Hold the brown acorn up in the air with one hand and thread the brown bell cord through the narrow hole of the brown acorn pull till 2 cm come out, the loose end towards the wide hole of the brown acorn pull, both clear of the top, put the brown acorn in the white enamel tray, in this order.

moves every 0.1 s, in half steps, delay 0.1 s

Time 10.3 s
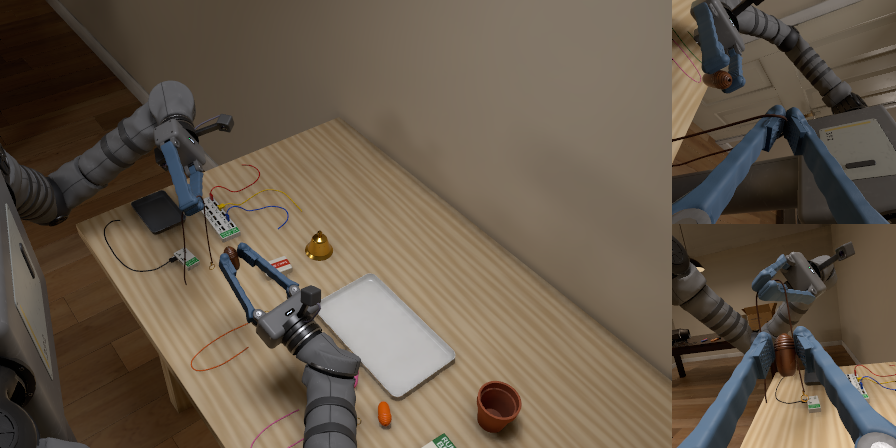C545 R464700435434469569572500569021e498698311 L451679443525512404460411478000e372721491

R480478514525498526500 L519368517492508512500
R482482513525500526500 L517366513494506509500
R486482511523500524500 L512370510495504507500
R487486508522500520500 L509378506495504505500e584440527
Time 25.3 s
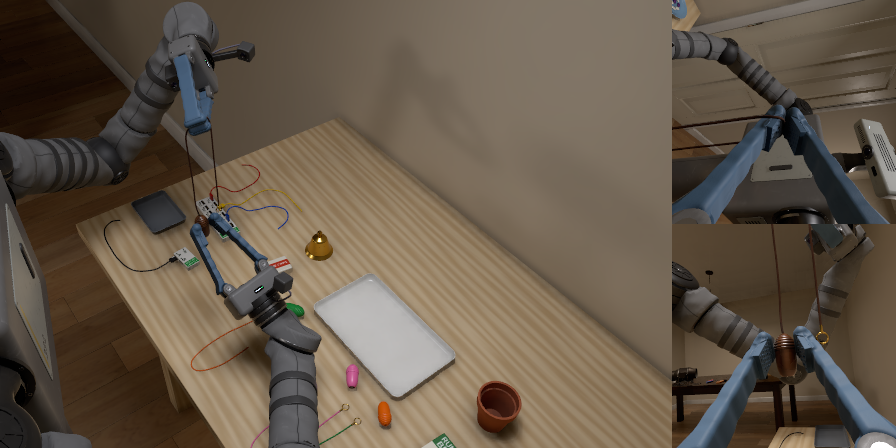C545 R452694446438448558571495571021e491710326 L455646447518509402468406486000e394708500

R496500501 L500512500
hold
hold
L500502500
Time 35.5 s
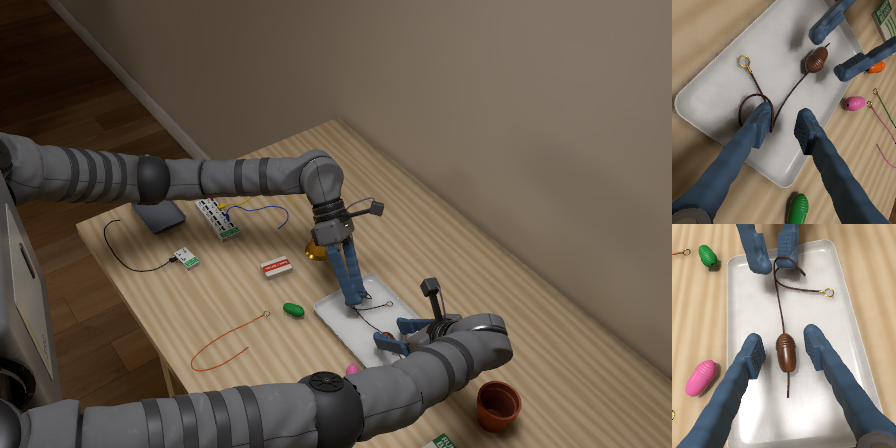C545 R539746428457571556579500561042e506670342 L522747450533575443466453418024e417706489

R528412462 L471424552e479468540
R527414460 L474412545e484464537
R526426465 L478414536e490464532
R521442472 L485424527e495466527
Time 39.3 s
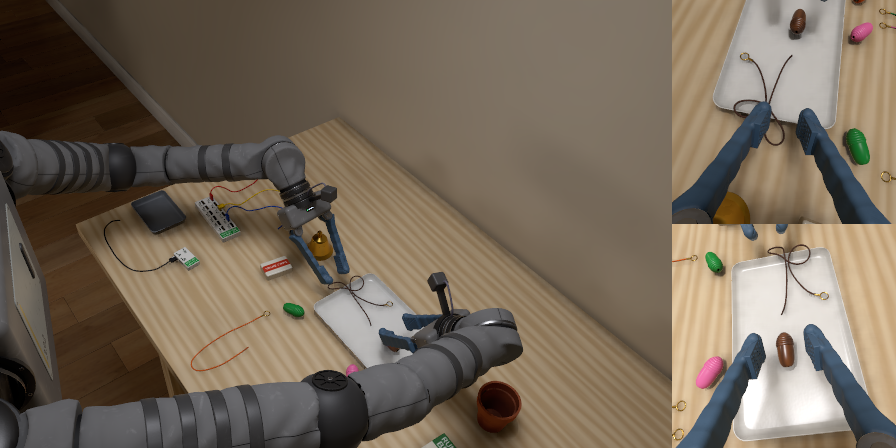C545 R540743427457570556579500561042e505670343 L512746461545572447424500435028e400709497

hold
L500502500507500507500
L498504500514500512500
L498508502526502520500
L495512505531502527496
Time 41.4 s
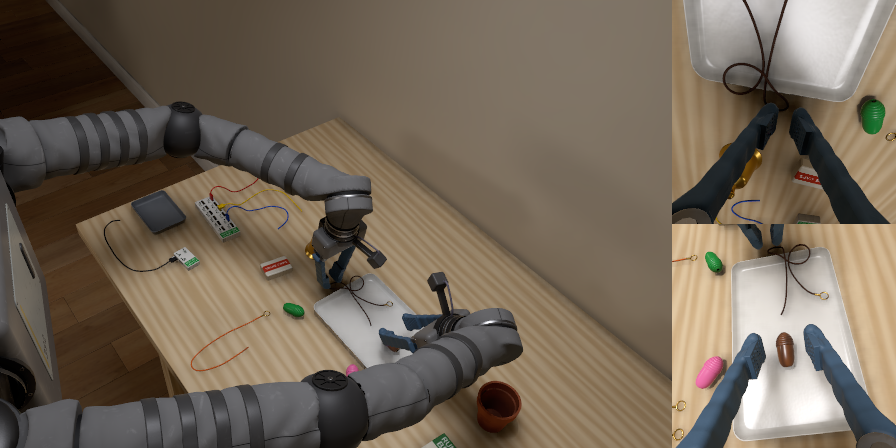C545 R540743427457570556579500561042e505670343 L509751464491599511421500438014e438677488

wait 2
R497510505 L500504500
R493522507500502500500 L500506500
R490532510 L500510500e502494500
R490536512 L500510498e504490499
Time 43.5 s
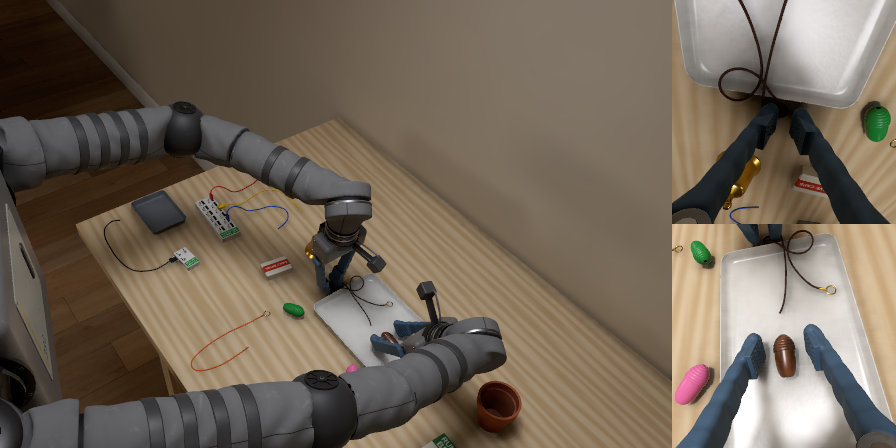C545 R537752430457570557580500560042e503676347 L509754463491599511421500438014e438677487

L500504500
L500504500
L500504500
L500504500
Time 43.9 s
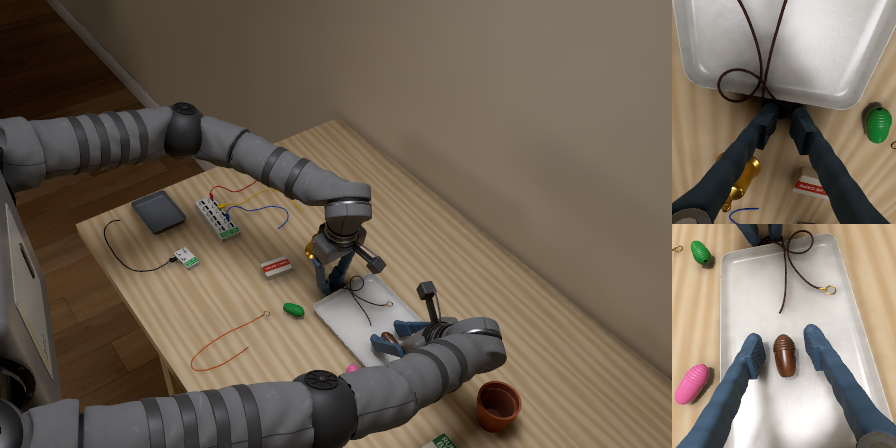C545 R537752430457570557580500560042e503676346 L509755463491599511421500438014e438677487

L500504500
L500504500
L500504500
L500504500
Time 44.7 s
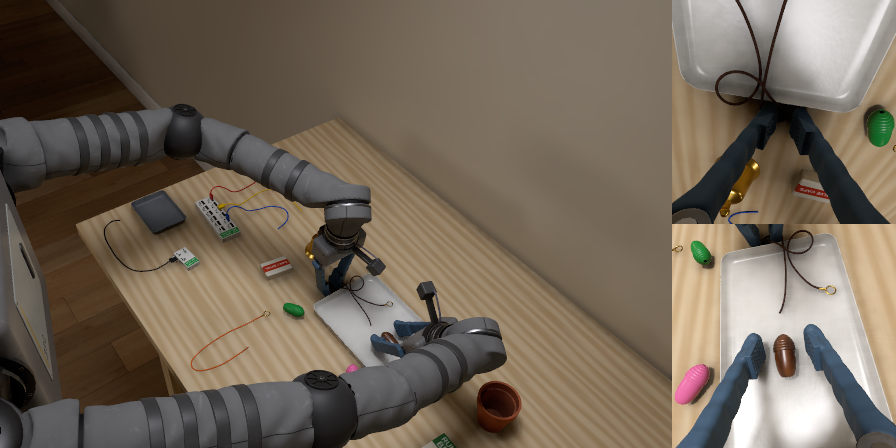C545 R537752430457570557580500560042e503676346 L509756463491599511421500438014e438678487

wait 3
R500504500
R500506500500500500460 L500502500500500500493
R500506500500500500460 L500500500500500500493
R500504500500500500460 L500500500500500500493
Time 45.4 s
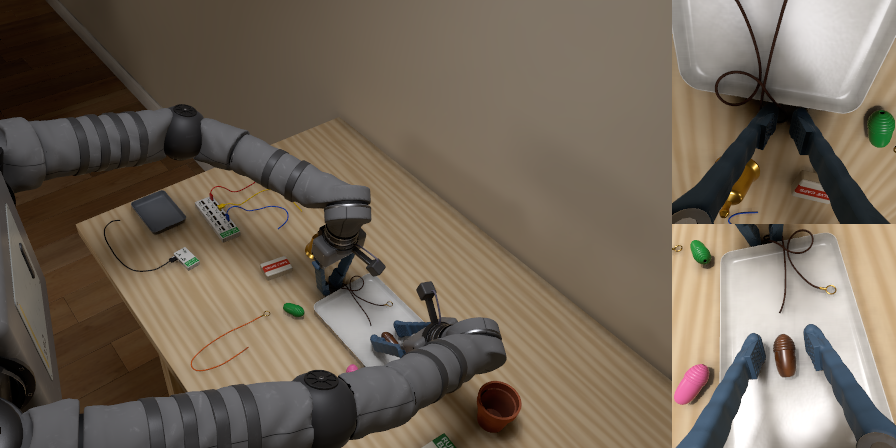C545 R537753430457570557580500560042e502677347 L509757463492599511421500438014e438678487

R500502500500500500460
hold
R500500500 L500500500500500500495
R500498500
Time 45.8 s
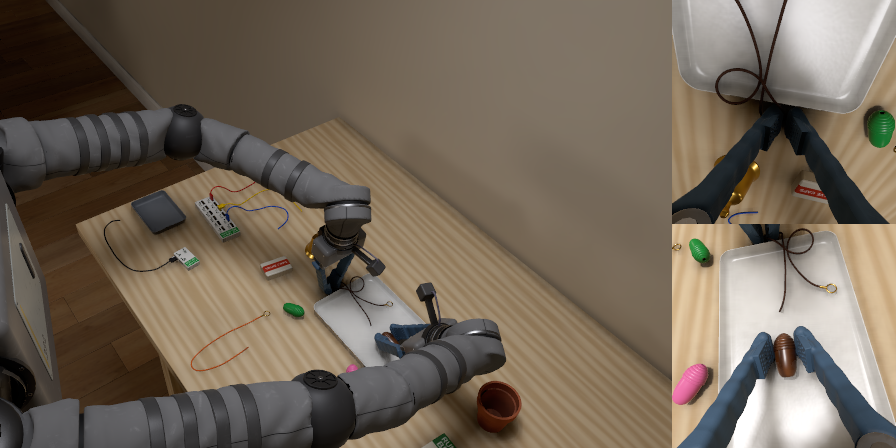C545 R537753430457570557580500560022e502677347 L509757463491599511421500438004e438678487

R502492498 L500492500
R503482495 L500484500
R507470493 L500470500
R508460490 L500460500
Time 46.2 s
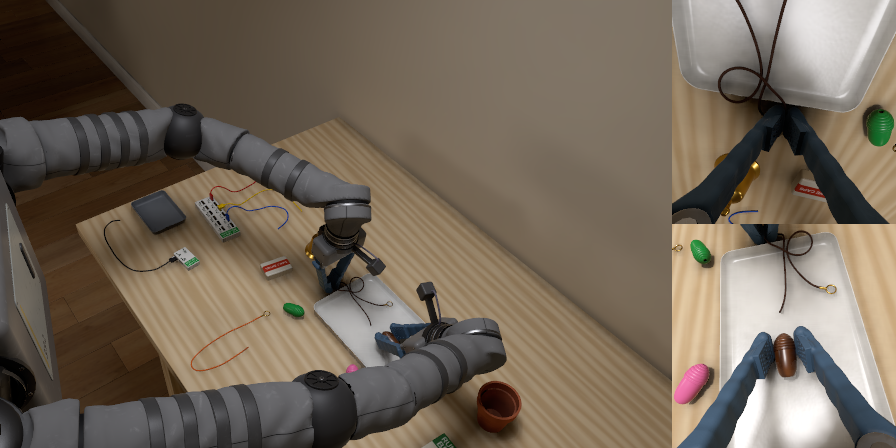C545 R537752430457570557580500560022e503676346 L509756463492599511421500438000e438678487

R508452488 L500452500
R510450488 L500450500
R506456489 L500456500
R506464491 L500468498
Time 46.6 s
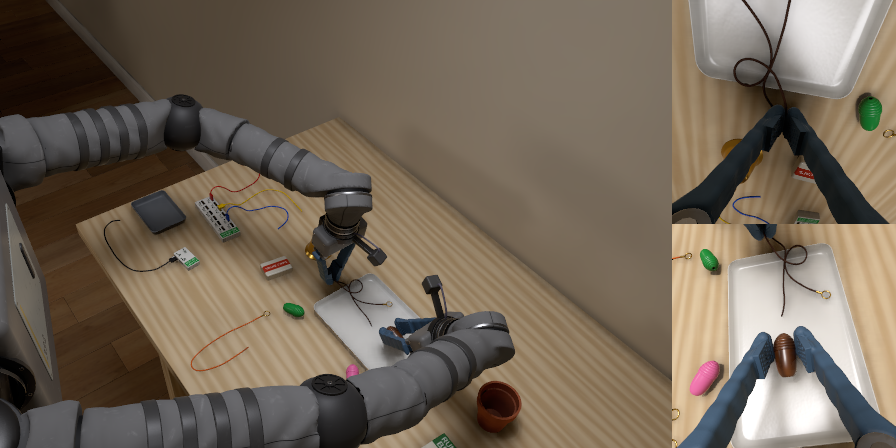C545 R539744428458571557580500560022e506669341 L509747463492599511421500438000e438672489

L500480500
hold
hold
hold
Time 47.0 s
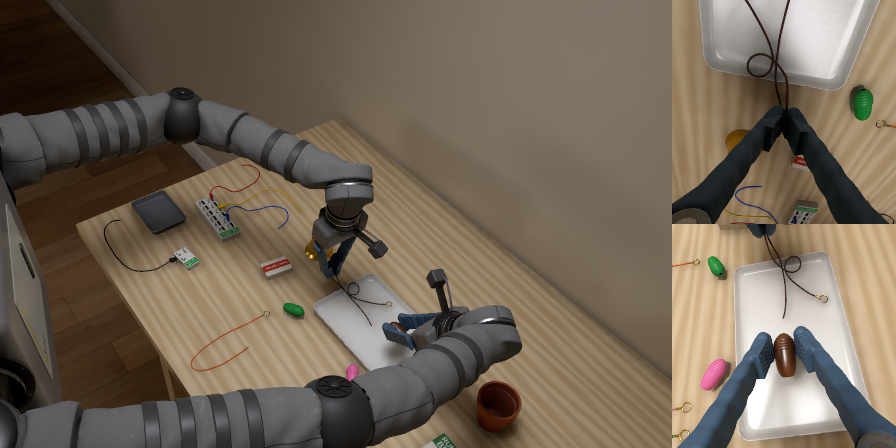C545 R539741427457570557580500560022e507668340 L509744463492599511421500438000e438671489

hold
hold
R500488500 L500488500
R498474502502500502500 L502474498498502500500
R498452502507502505500 L502450498495506497500
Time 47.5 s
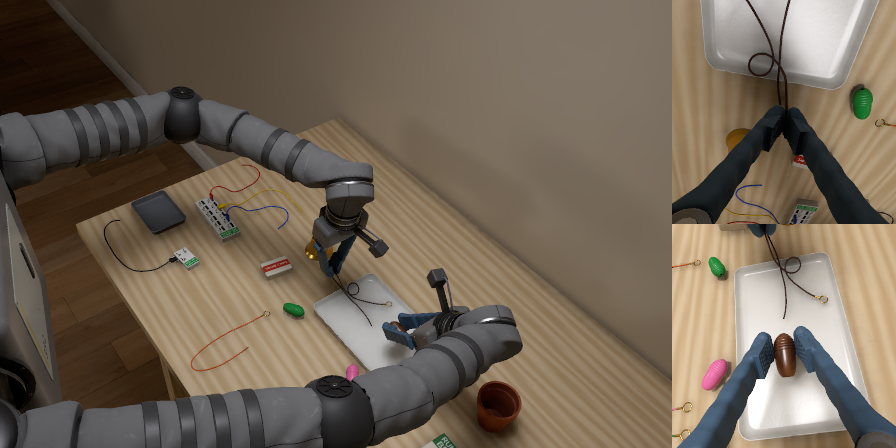C545 R539740427457570557580500560022e507668340 L509743463491599511421500438000e439670489

R495436505512502508500e509470474 L503430495491510494500
R491422508519502513500e509474470 L505410495484518489500
R487416508524502518500e508482468 L507396493477524484500
R486418511528502519500 L508392490474530480500
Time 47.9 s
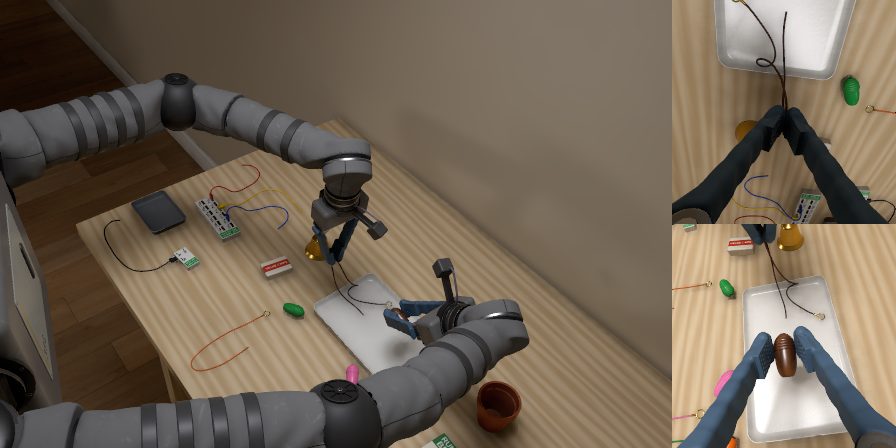C545 R538728428454563563581500559022e508663334 L510730462498600504416500445000e435664494

R486424511528502521500 L510394488473532476500e458480540
R484432513528502521500 L512400488477534472500
R484440513528502521500 L510406490478534469500
R484444513530504521500 L510408490482534467500
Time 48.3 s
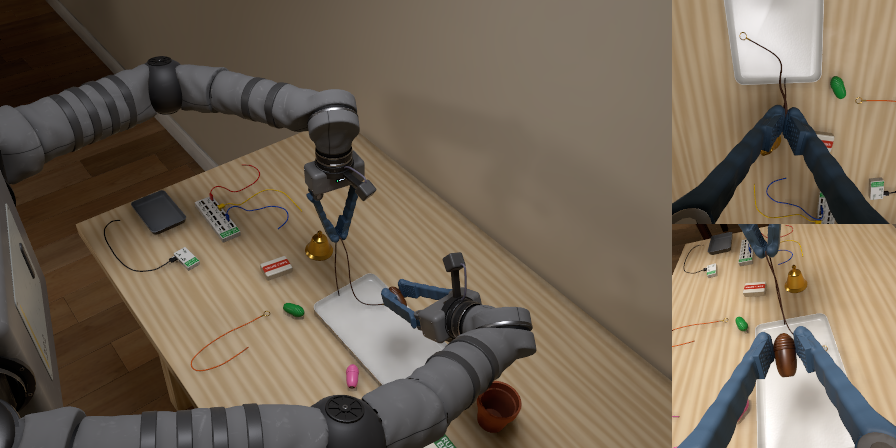C545 R536716430449547572582500558022e509664330 L512713461512599489408507462000e428661501

R482448513530504521500 L510410490484532466500
R484450513530504519500 L512410490487532464500
R484452513530504519500 L512412490489530461500
R484456515530504521500 L512410490492530459500
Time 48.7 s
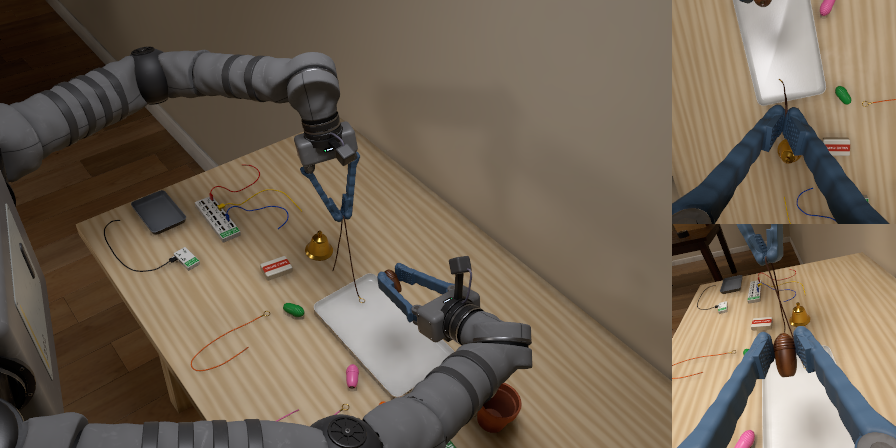C545 R534709432447531579583500556022e509667327 L513700459526594480405521476000e423660504

R484458515531502523500 L510410490494528458500
R484460515533502523500 L511408492498526458500e465506521
R484458515535504522500 L511406492500526457500
R482458515537504524500 L511402492504524455500
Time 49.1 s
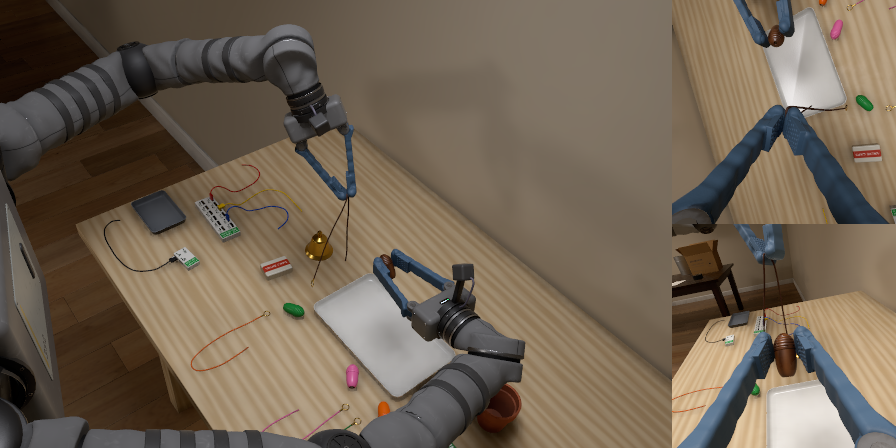C545 R531701435445508583584500555022e508674325 L515683457545584471411545491000e416660509

R484460515539504525500 L511398492506522454500
R484462515541504525500 L511394492508520456500
R485462517543506527500 L511392494509518458500
R485464517543506527500e478556524 L509392494509516462500
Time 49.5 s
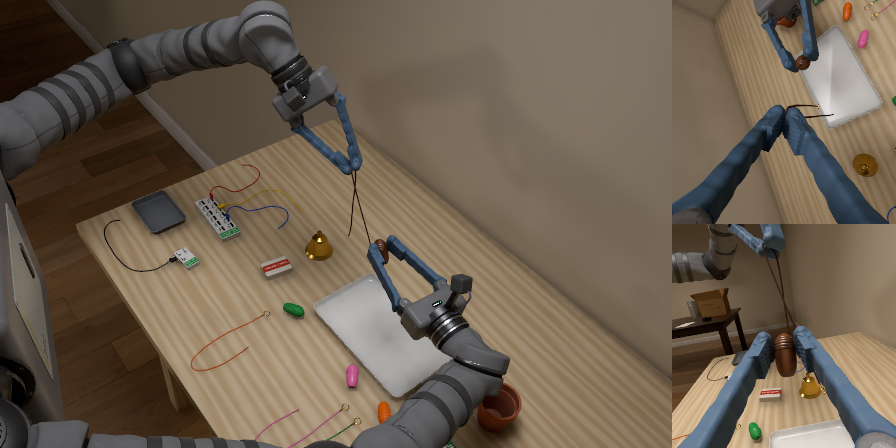C545 R528695438448482583585500553022e505683327 L517667456561572468425566504000e412659511

R486466515543506527500 L507394495510512466500
R488470514541504525500 L506400497509510472500
R490476512541504525500 L506406497508506478500
R494480511536504522500 L504418497507504484500
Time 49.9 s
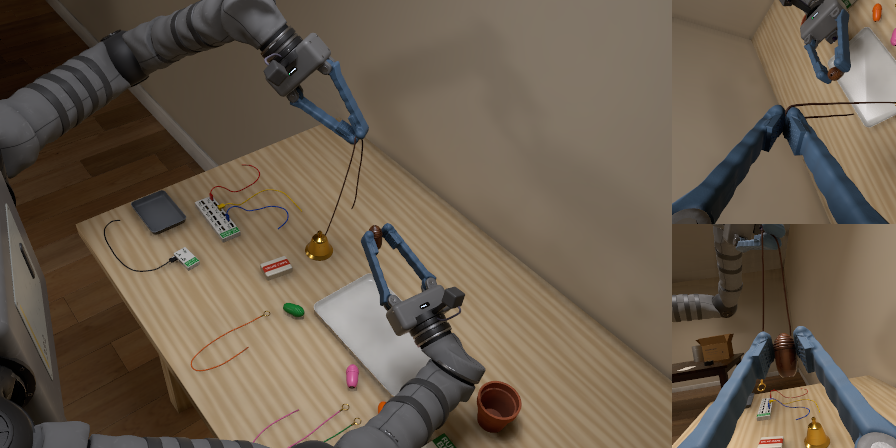C545 R526689440454456577586500551022e501691333 L518650456571563468437577512000e411654512

R496486509532504519500 L502430498504502489500
R497488507527504515500 L502444498503502493500
R497490505521504513500 L500456500501502496500
R497494505516502509500 L500468500
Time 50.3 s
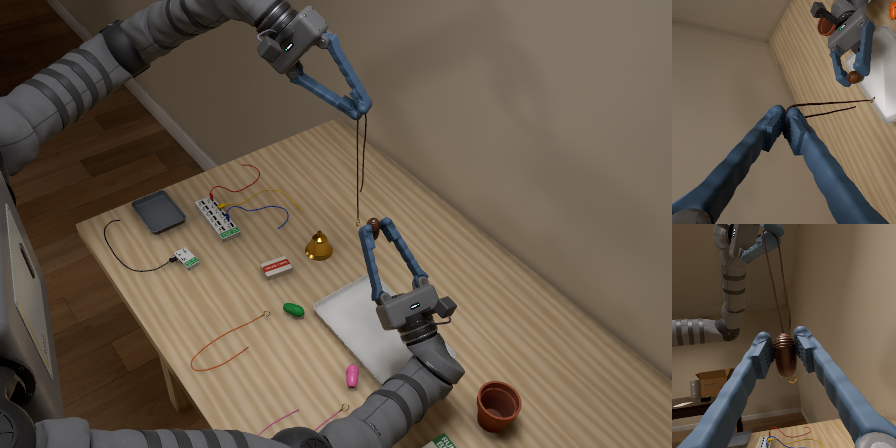C545 R525687441460441570587500549022e497696339 L519641455573560468441579514000e412650511

R498496502 L500478500
R498498502507500503500
hold
L500498500
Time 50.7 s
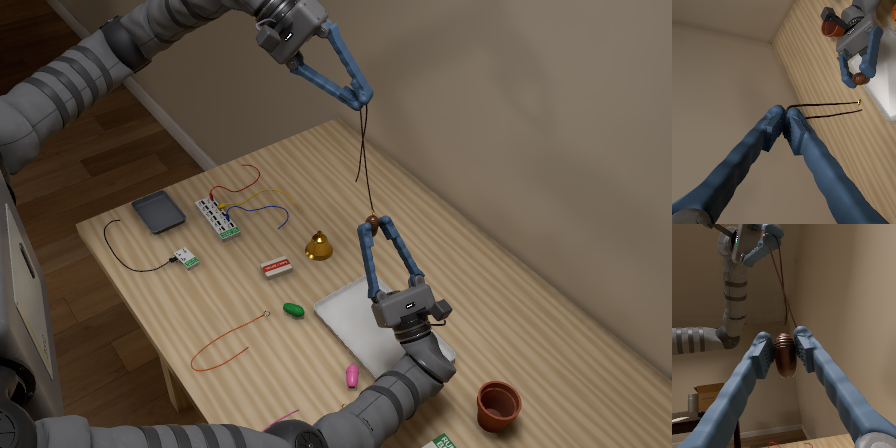C545 R525687442463436567587500549022e495698342 L519637455574560468442580515000e413648511

hold
hold
hold
hold
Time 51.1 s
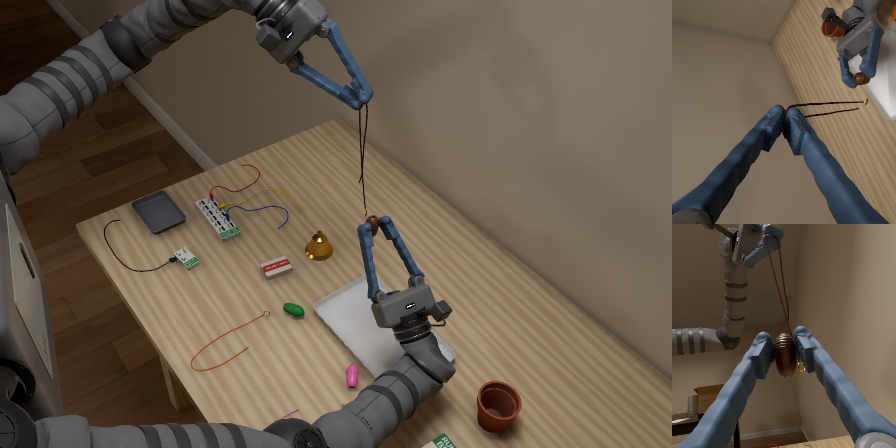C545 R525687442463435567587500548022e495698343 L519637455574560468442580515000e413648511

hold
hold
hold
hold
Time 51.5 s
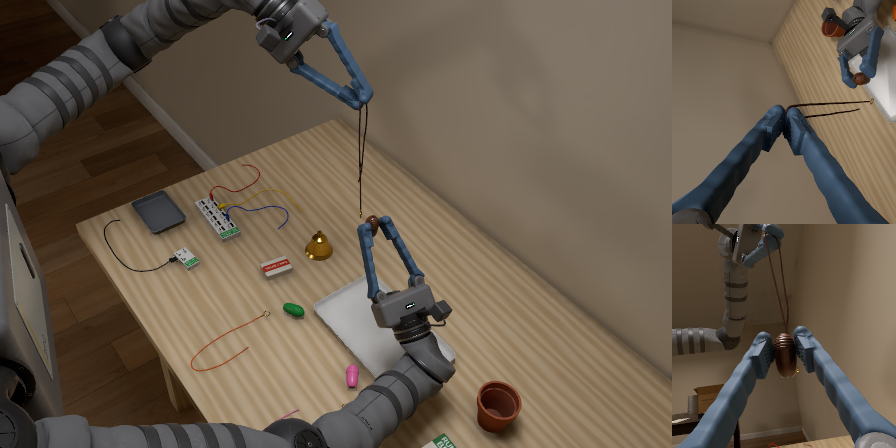C545 R525687442463435567587500549022e495698343 L519637455574560468442580515000e413648511

hold
hold
hold
hold
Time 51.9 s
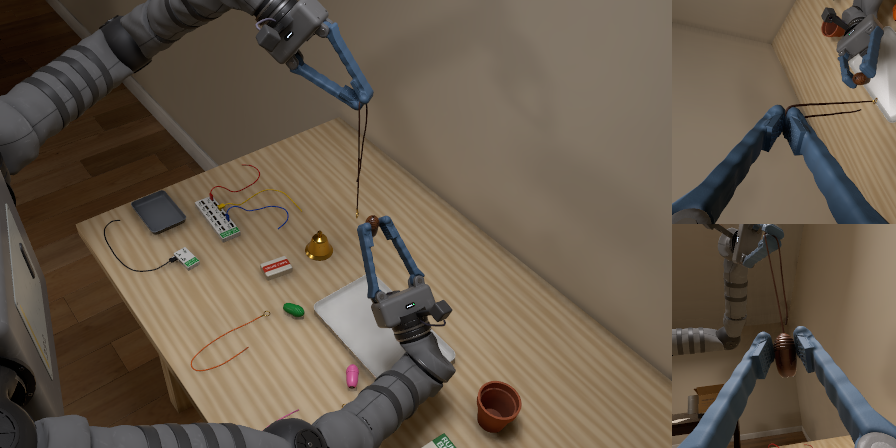C545 R525687442463435567587500549022e495698343 L519637455574560468442580515000e413648511

hold
hold
hold
hold
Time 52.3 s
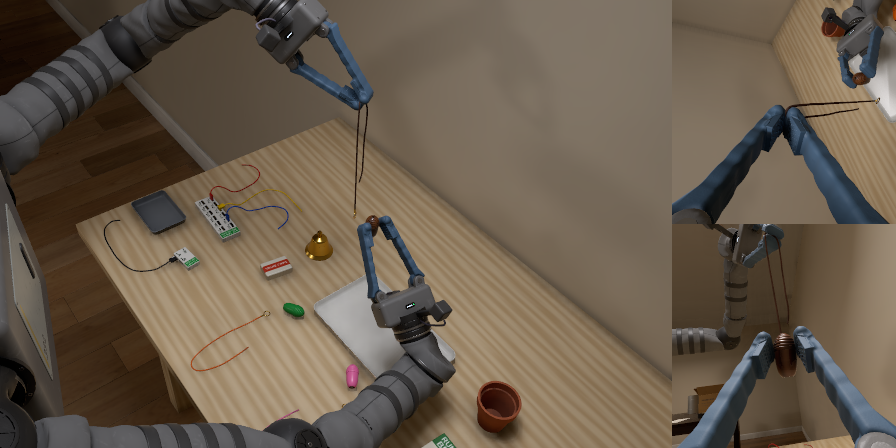C545 R525687442463435567587500549022e495698343 L519637455574560468442580515000e413648511

hold
hold
hold
hold
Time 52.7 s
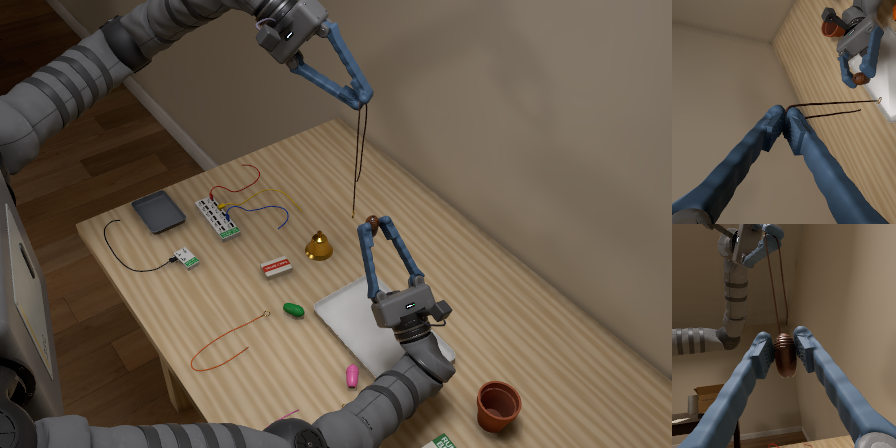C545 R525687442463435567587500549022e495698343 L519637455574560468442580515000e413648511

hold
hold
hold
hold
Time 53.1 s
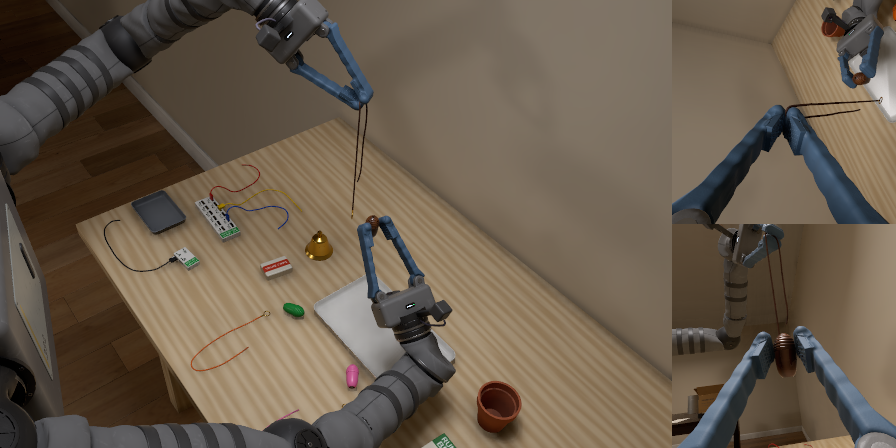C545 R525687442463435567587500549022e495698343 L519637455574560468442580515000e413648511

hold
hold
hold
hold
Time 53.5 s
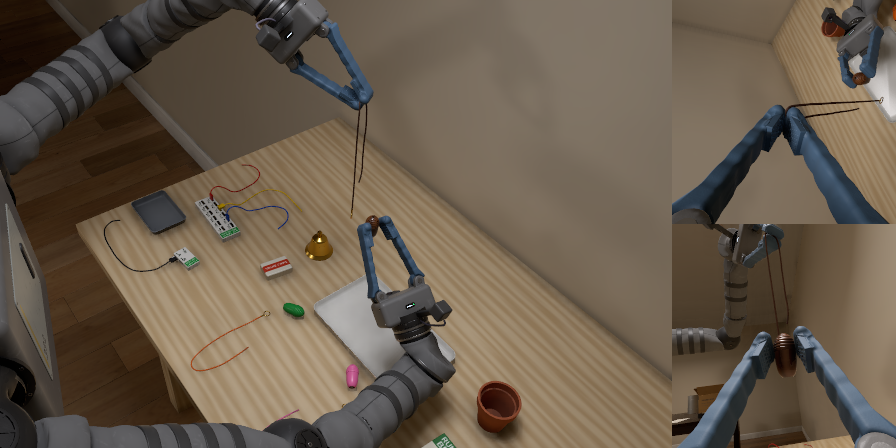C545 R525687442463435567587500549022e495698343 L519637455574560468442580515000e413648511

hold
hold
hold
hold
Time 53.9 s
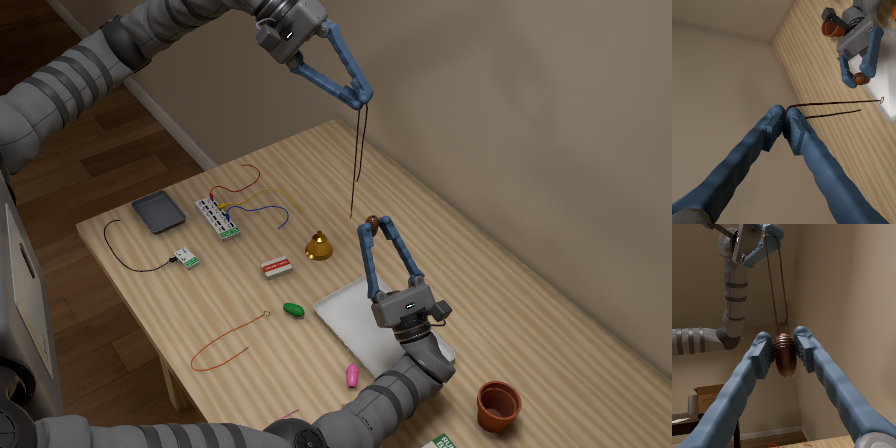C545 R525687442463435567587500549022e495698343 L519637455574560468442580515000e413648511

hold
hold
hold
hold
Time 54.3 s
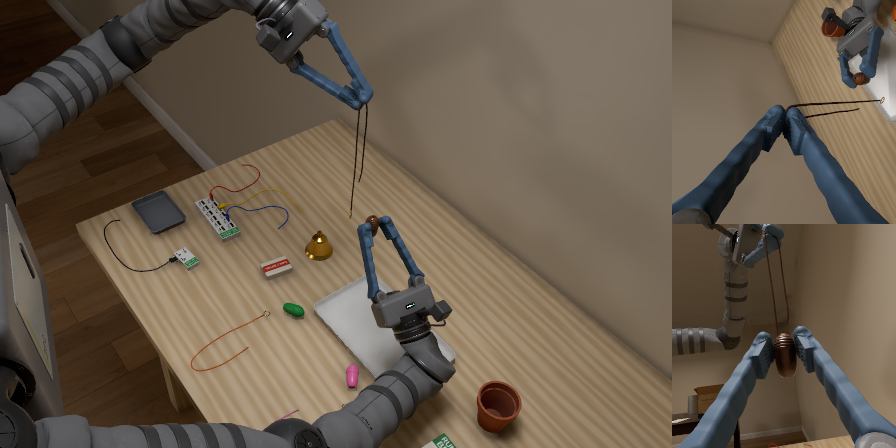C545 R525687442463435567587500549022e495698343 L519637455574560468442580515000e413648511

hold
hold
hold
hold
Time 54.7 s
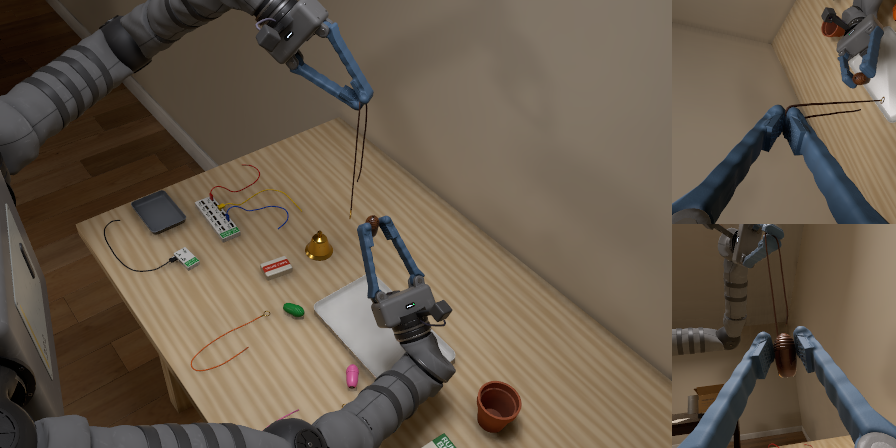C545 R525687442463435567587500549022e495698343 L519637455574560468442580515000e413648511

hold
hold
hold
hold
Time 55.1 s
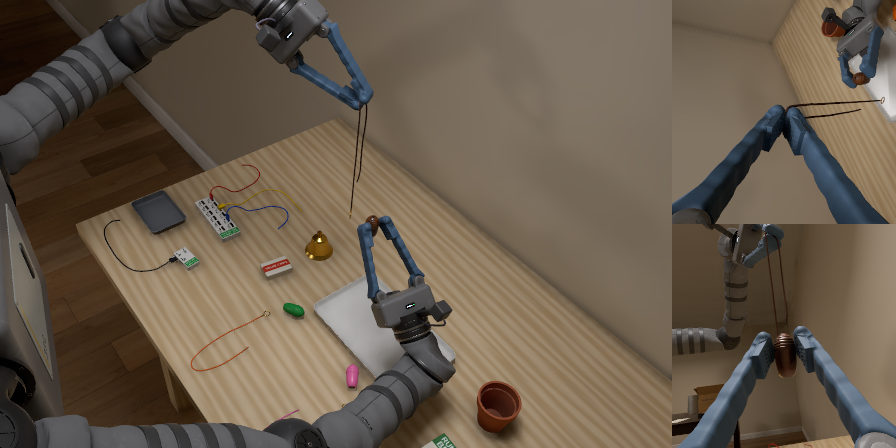C545 R525687442463435567587500549022e495698343 L519637455574560468442580515000e413648511

hold
hold
hold
hold
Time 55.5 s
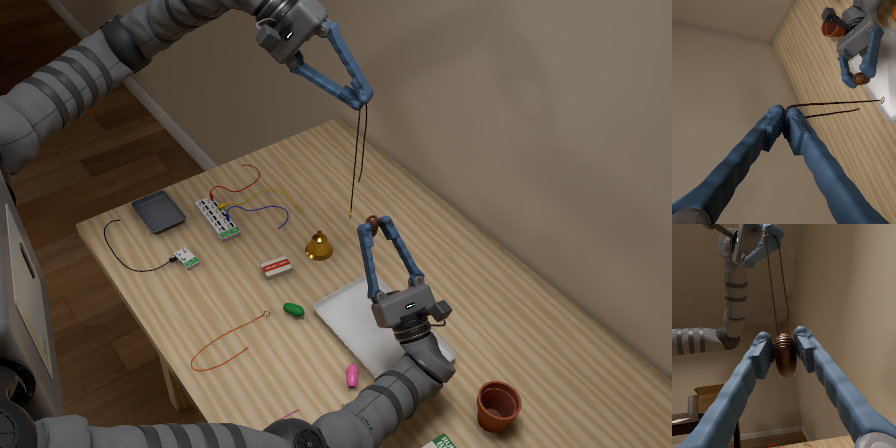C545 R525687442463435567587500549022e495698343 L519637455574560468442580515000e413648511

hold
hold
hold
hold
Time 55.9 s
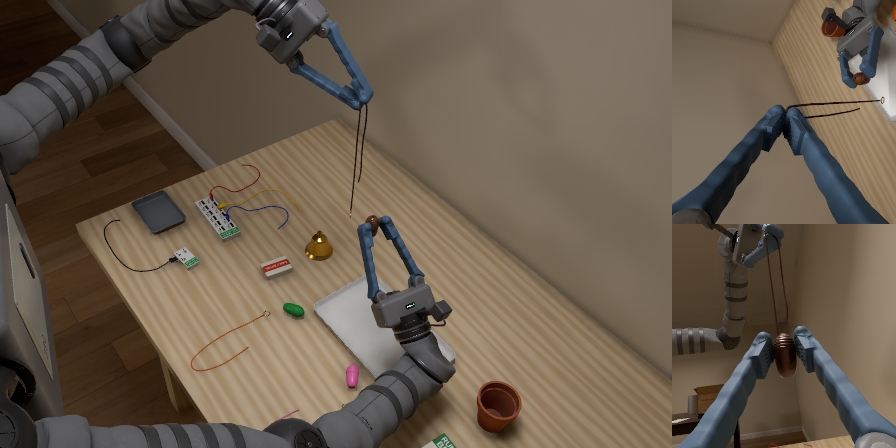C545 R525687442463435567587500549022e495698343 L519637455574560468442580515000e413648511

hold
hold
hold
hold
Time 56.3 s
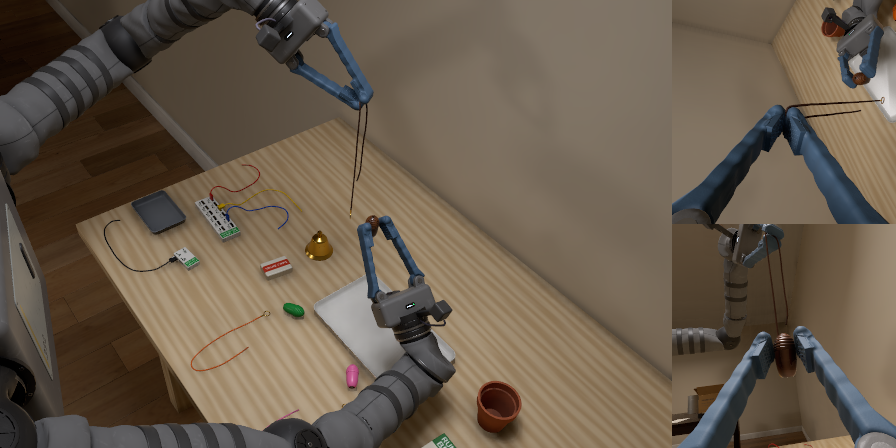C545 R525687442463435567587500549022e495698343 L519637455574560468442580515000e413648511

hold
hold
hold
hold
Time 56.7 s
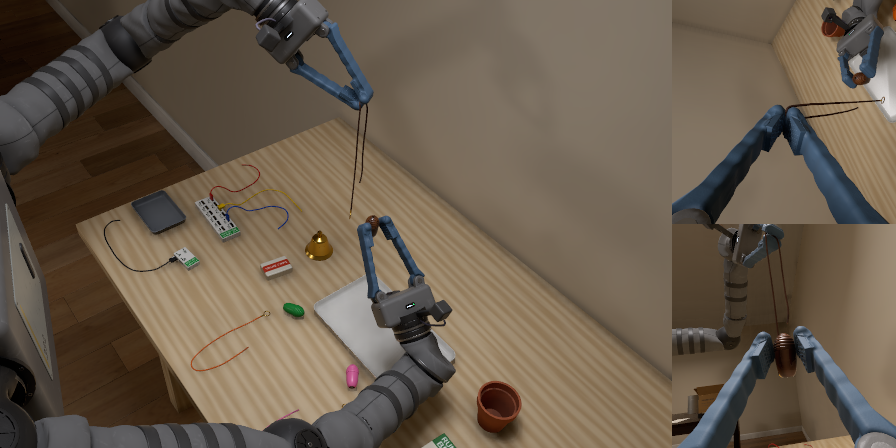C545 R525687442463435567587500549022e495698343 L519637455574560468442580515000e413648511

hold
hold
hold
hold
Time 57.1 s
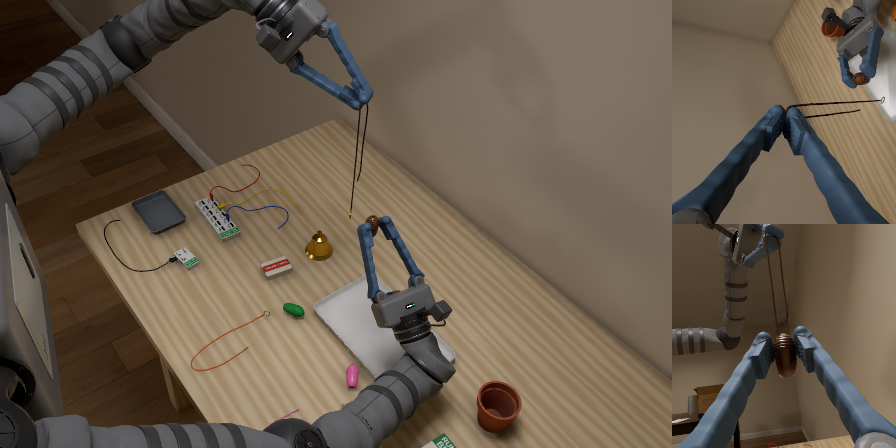C545 R525687442463435567587500549022e495698343 L519637455574560468442580515000e413648511

hold
hold
hold
hold
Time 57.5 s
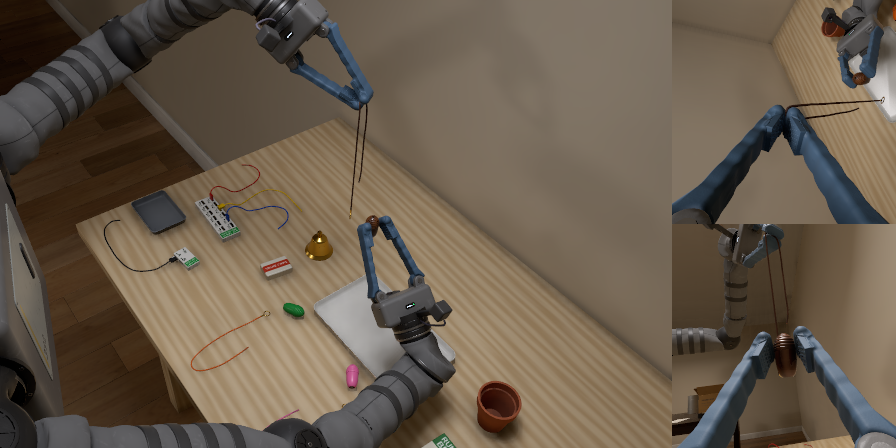C545 R525687442463435567587500549022e495698343 L519637455574560468442580515000e413648511

hold
hold
hold
hold
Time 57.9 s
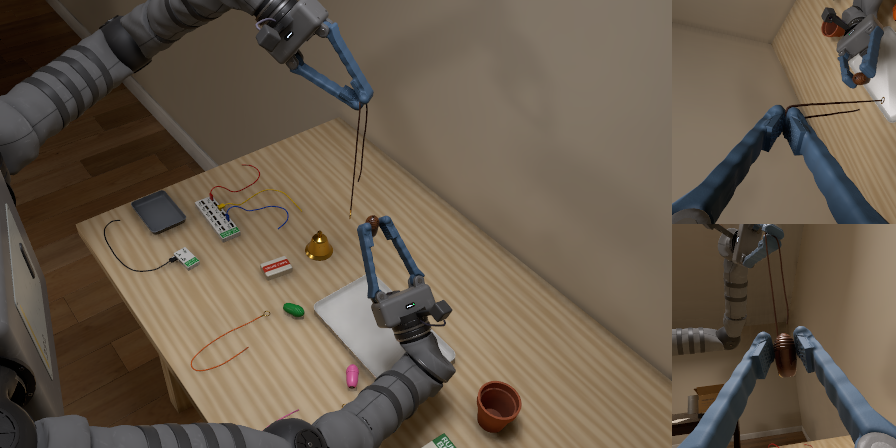C545 R525687442463435567587500549022e495698343 L519637455574560468442580515000e413648511

hold
hold
hold
R499498516495500505500
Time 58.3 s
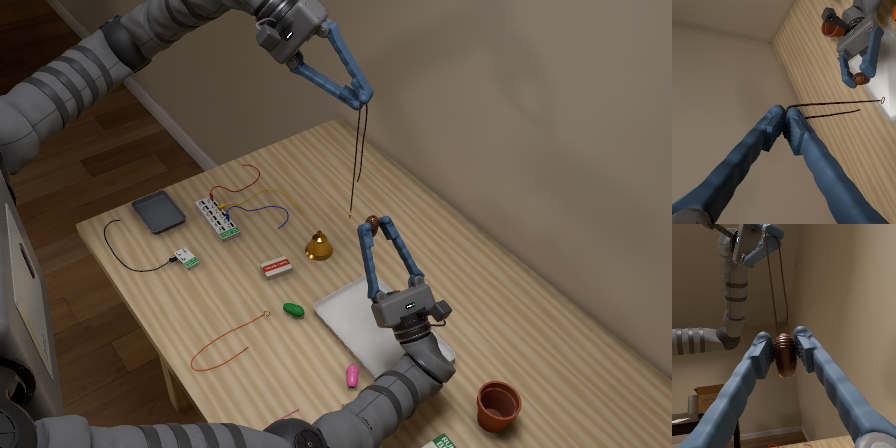C545 R525687442463435567587500549022e495698343 L519637455574560468442580515000e413648511

R500496533490500512500
R497492551485500519500
R497492562484500521500
R489490563485500519500
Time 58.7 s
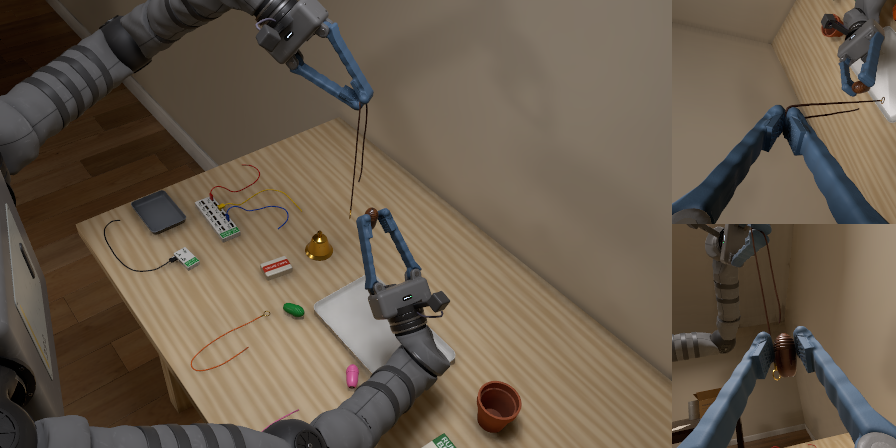C545 R525686448468437571587510549022e495699343 L519637455574560468442580515000e413648511

R484490556
R479488540
R480488524496502503500e503498493
R481488509e507500481
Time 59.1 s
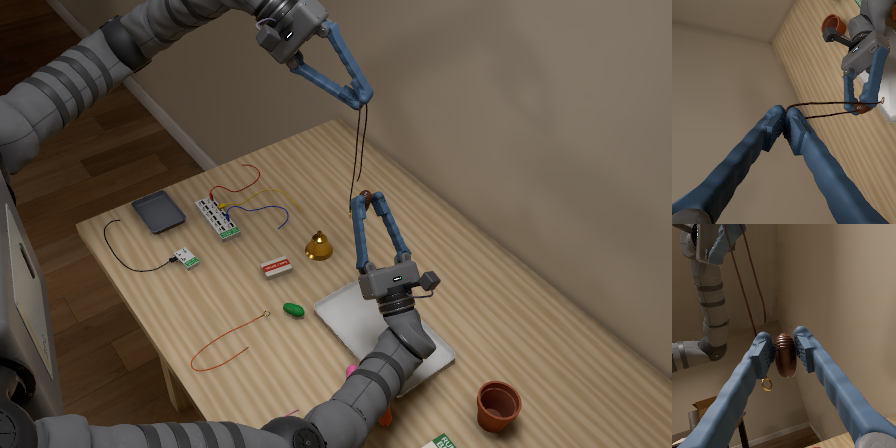C545 R522684456471438573586517548022e494699343 L519637455574560468442580515000e413648511

R483490497e507500472
R482492493500500500500
R486494490
R488496492
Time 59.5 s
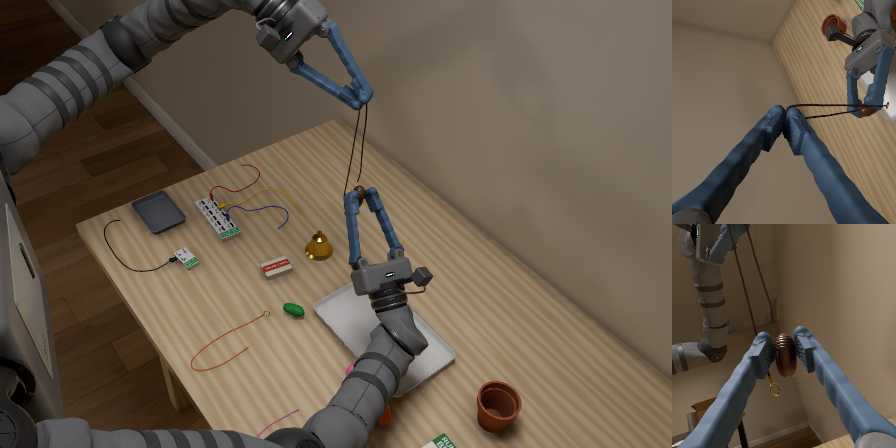C545 R519683455472439574586517547022e495699339 L519637455574560468442580515000e413648511

R493496495
R495498497
hold
hold
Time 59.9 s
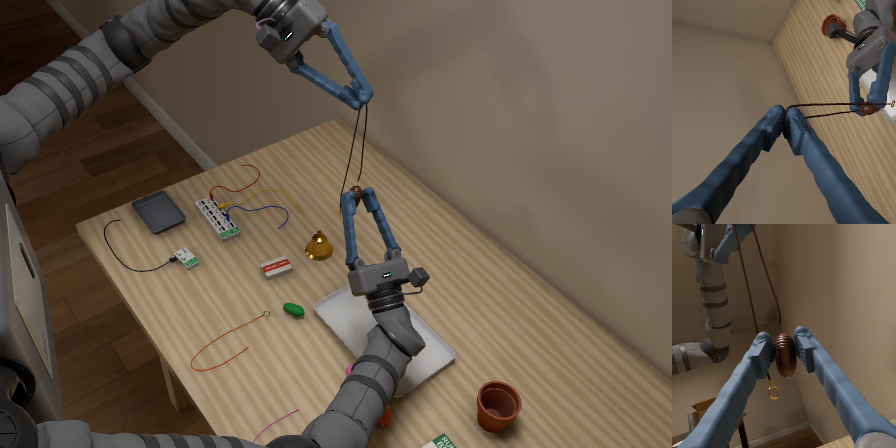C545 R518682455472439574586517548022e495700338 L519637455574560468442580515000e413648511

hold
hold
hold
hold
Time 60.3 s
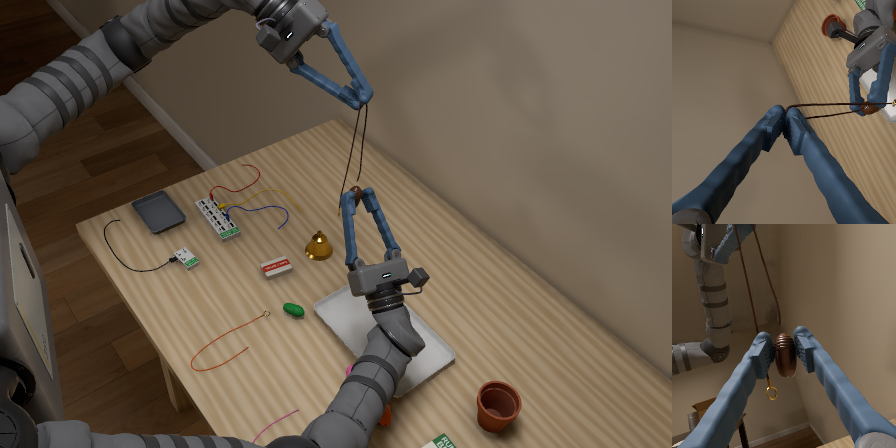C545 R518682455472439574586517548022e495700338 L519637455574560468442580515000e413648511

hold
hold
hold
hold
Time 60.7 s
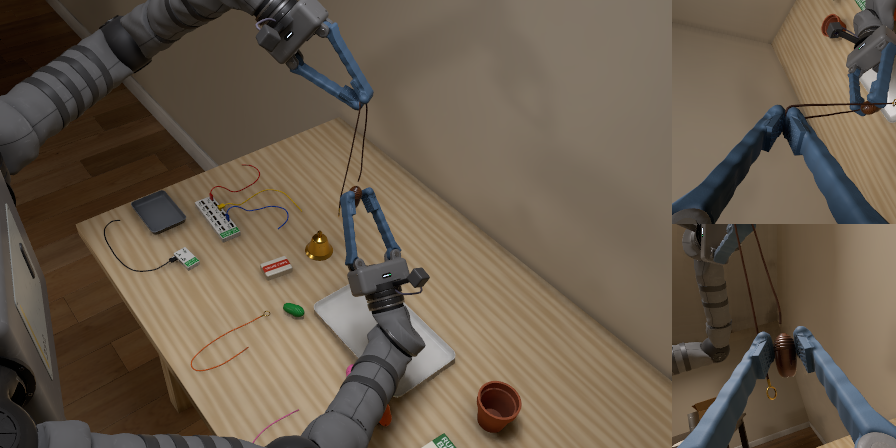C545 R518682455472439574586517548022e495700338 L519637455574560468442580515000e413648511

hold
hold
hold
hold
hold
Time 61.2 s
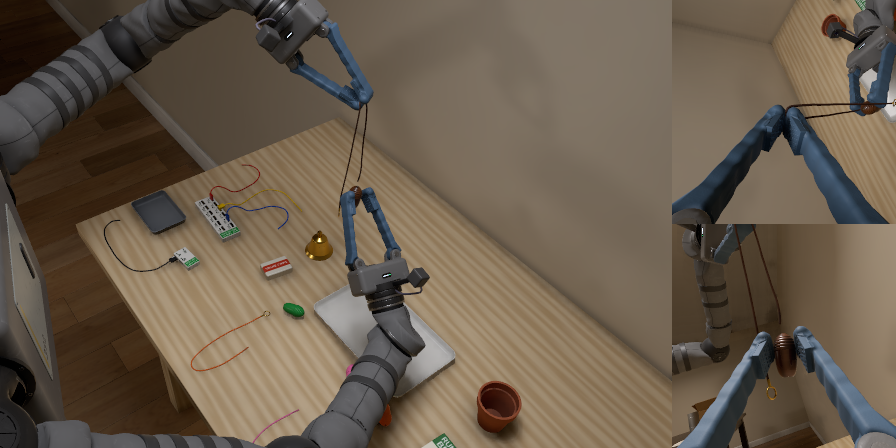C545 R518682455472439574586517548022e495700338 L519637455574560468442580515000e413648511

hold
hold
hold
hold
hold
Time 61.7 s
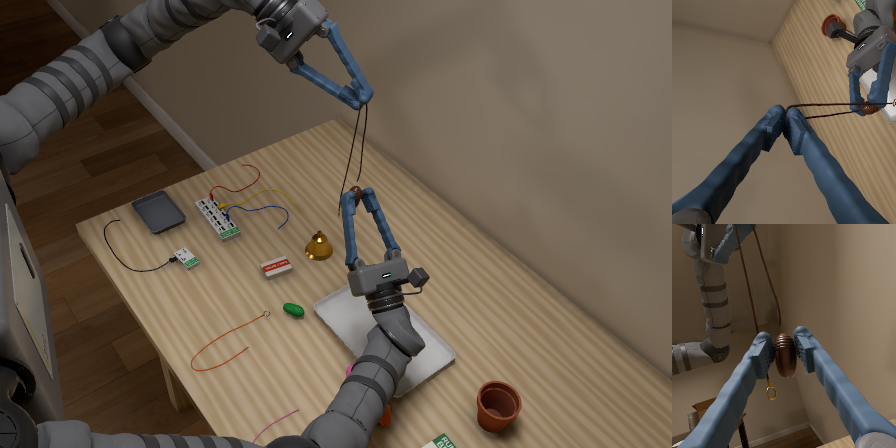C545 R518682455472439574586517548022e495700338 L519637455574560468442580515000e413648511

hold
hold
hold
hold
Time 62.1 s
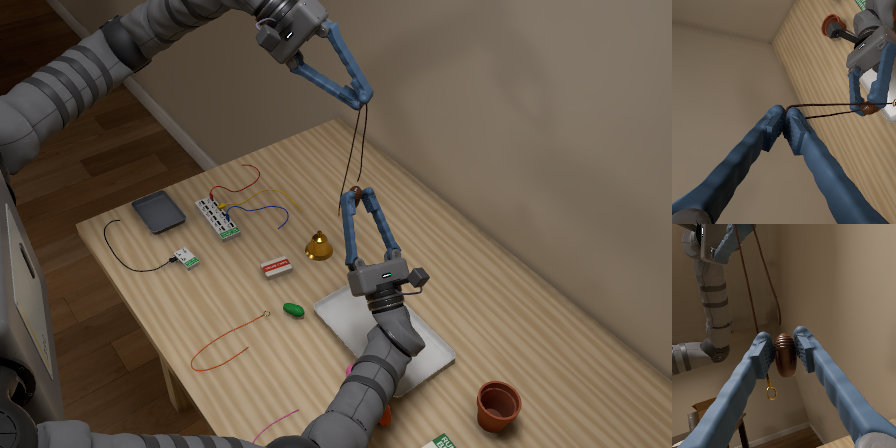C545 R518682455472439574586517548022e495700338 L519637455574560468442580515000e413648511

hold
hold
hold
hold
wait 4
